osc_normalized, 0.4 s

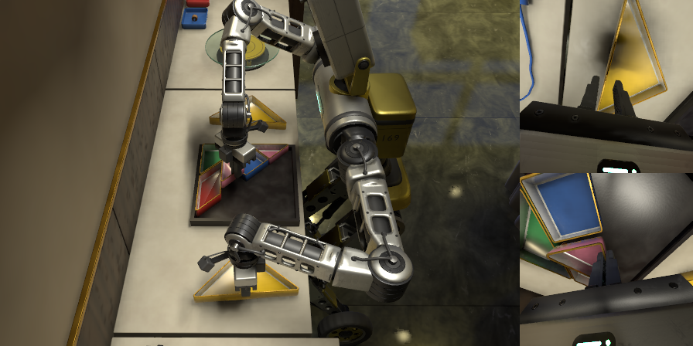R 336 73 82, 0 0 -100, -67 74 0, 2. L 323 419 69, 0 0 -100, 3 -100 0, 24. Base. Camera 319 1001 1085, -3 -68 -74, -100 5 0

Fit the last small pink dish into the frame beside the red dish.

[-0.004, 0.005, -0.148, 0.000, 0.000, 0.000, 1.00, -0.005, -0.003, -0.142, 0.000, 0.000, 0.000, 0.56, 0.000, 0.000, 0.000]
